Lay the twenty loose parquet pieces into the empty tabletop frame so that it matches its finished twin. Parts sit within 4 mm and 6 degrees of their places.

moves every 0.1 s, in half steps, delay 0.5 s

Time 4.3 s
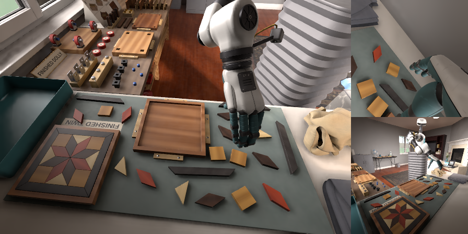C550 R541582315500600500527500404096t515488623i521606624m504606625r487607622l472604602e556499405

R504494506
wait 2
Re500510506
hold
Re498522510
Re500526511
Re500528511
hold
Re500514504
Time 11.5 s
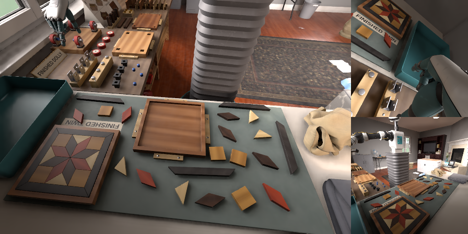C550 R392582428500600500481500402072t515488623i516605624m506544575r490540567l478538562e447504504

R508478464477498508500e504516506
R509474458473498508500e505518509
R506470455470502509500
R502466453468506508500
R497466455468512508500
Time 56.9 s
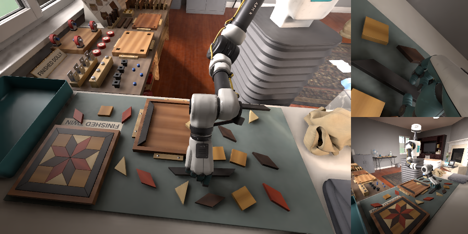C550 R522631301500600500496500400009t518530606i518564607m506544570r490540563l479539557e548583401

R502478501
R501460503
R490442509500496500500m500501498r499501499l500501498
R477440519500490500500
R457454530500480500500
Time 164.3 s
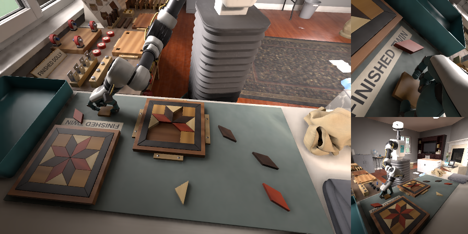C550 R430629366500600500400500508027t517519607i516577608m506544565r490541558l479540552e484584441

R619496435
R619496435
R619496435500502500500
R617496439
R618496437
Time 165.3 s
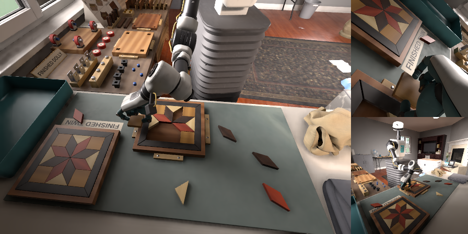C550 R469620344500600500400500510027t517519607i516577608m506545563r490542556l478541551e511584421

R501496503
Rt499512496r500501499
hold
hold
hold
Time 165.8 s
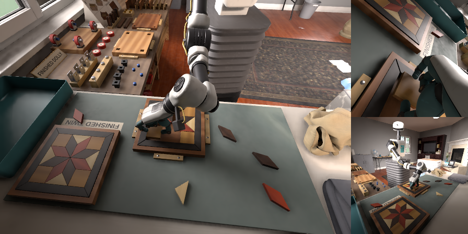C550 R484623335500600500400500510027t517519607i516577608m506545563r490542556l478541551e524578412

hold
hold
R501500503
R501504503
R500510504
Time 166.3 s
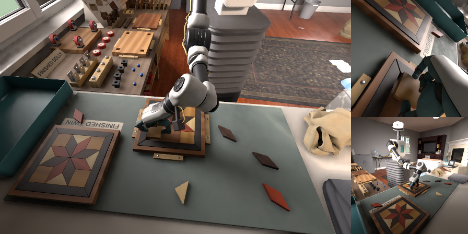C550 R484623335500600500400500510027t516519607i516577608m506545563r490543556l478541551e524578412

R499510502
R496508500
R490500498
R492498499
hold
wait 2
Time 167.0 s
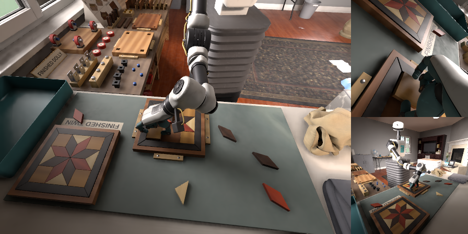C550 R483625335500600500400500510027t516519607i516577608m506545563r490543556l478541551e524578412

Rt499506498i501492498
Rt500501500i500499500
Rt500498501i500502501
hold
Rt499500500
hold
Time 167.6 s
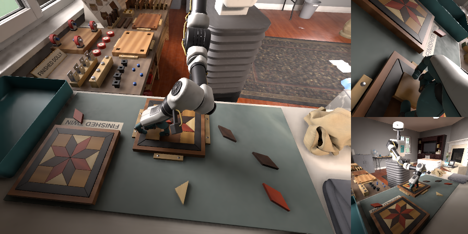C550 R482626334500600500400500510027t516519607i516577608m506545563r490543556l478541551e523577412

R501492503
R501484503t500500499i499501500
R491476505500492500500t501504498i500496499m500499511r500497510l501498508
R474472511500482500500t501504499
R439478522500462500500
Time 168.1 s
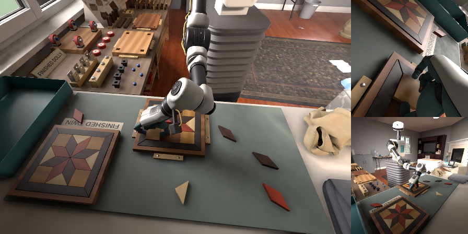C550 R482626334500600500400500510030t515516608i516578608m506545563r490543556l478541551e523577412

R399488533500440500500t500501500
R371494543500428500500t501504499i501496499m500500499r500501499l500500499
R359494547500424500500t500499500i500498500m500500501r500501500l500499500
R361492546499430502500t501503499i501494498m500500498r500501499l500500499
R361494546499436502500t500499500i500499500m500500501r500500501l500500501
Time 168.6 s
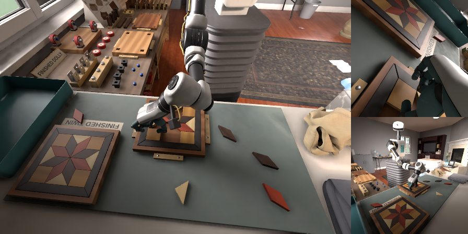C550 R477622336500600500400500498024t516520606i516575608m506544573r490540565l479539559e519581416

R361494546498444499500t500499500i500501500
R361494546498450499500
R360496545498458499500i500502501
R357496546500464500500
R374502540500474500500
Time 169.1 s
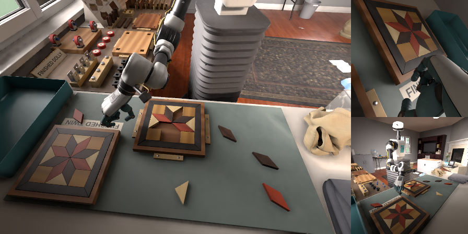C550 R445622346499600501417500444019t517523606i517570606m506544573r490541565l479539559e488585437

R404510531498484499500
R443516522498492499500
R475508513499496502500
hold
hold
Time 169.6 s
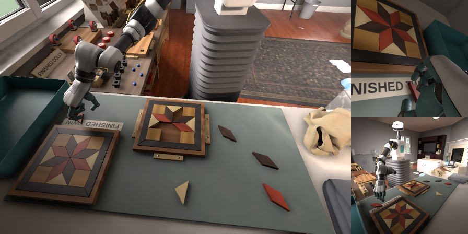C550 R414622356500600501439500421022t516521606i517573608m506544574r490540566l478539559e469572447

hold
hold
hold
R504496502
R506494502
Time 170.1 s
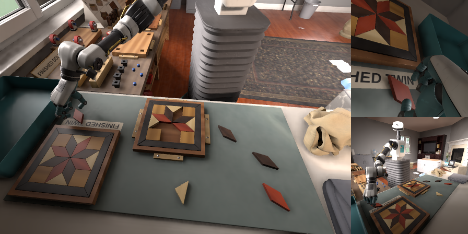C550 R404624359500600500444500417022t516521606i517573608m506544574r490540566l478539559e466567444

hold
hold
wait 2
R503512503
R503526503499500497500
R503532503
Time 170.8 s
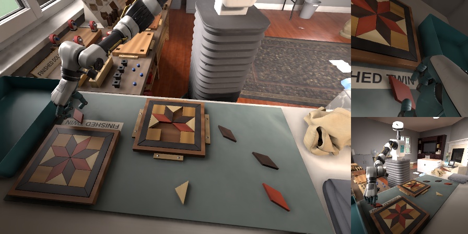C550 R404624359500600500444500417022t516521606i517573608m506544574r490540566l478539559e466567444

R504520502
R506510502
R503500503
hold
Rt500505500i500495500
hold
Ri500495500
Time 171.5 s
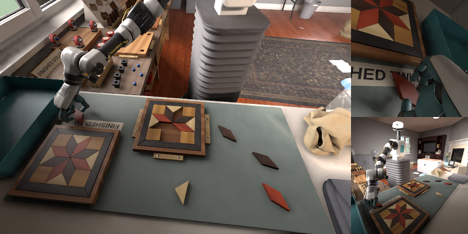C550 R404630359501600500444500417022t516521606i517573608m506544574r490540566l478539559e468568441

Rt500499500i500499499
Rt501502499i501496498m500500498r500500499l500500499
Rt501506498i501494497m500500497r500500497l501500497
Rt501507498i501493498m500500497
Rt500508498i501492498m500500497r500500497
